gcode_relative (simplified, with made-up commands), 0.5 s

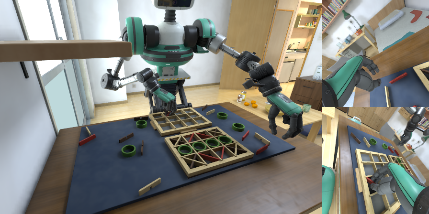R 323 -77 37, 2 6 -100, 55 83 6, 2, tips 15 38 125, 24 56 126, 7 55 126, -10 43 56, -22 42 51. L 658 223 82, 8 2 -100, -95 -30 -8, 19, tips 15 -30 124, 23 -63 125, 6 -64 125, -10 -40 66, -21 -39 59. Base. Camera 1014 -281 384, -89 21 -40, 23 97 -1

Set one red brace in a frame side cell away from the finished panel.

T1 G91 G1 X0.0 Y0.0 Z0.0 A0.0 B0.0 C0.0 S14.2
T1 M100 (thumb) -0.2 -5.8 -0.2
T1 M100 (index) 0.1 6.1 0.2
T1 M100 (middle) -0.1 6.1 0.1
T1 M100 (ring) 0.2 -1.3 4.2
T1 M100 (little) -0.4 -1.0 3.0
T2 G91 G1 X0.0 Y0.0 Z0.0 A0.0 B0.0 C0.0 S19.2
